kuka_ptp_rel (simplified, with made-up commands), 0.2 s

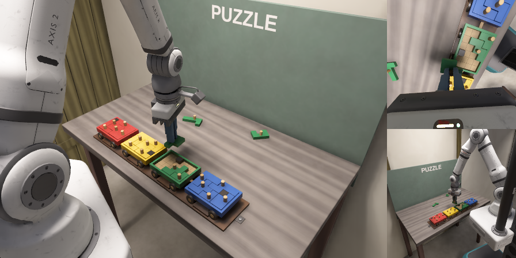R joints -29 27 129 0 24 82, 409 193 95, 0 0 -100, -80 -59 0, 8. Torso joints 434. Base. Camera 115 -399 589, 43 69 -58, 84 -55 -3

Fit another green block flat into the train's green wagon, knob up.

PTP_REL {A1 0.98, A2 -2.54, A3 5.68, A4 0.60, A5 -3.30, A6 2.71}
GRIP(0.0)
